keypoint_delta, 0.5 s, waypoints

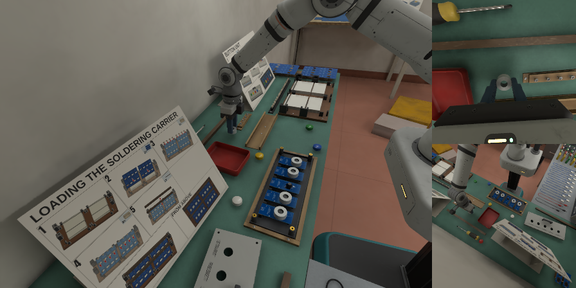R 32 528 788, 0 100 0, 44 0 90, 32. Base. Camera 1370, -4 61 79, 100 6 0

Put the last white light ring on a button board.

R545462416500500506495500495 B500500500
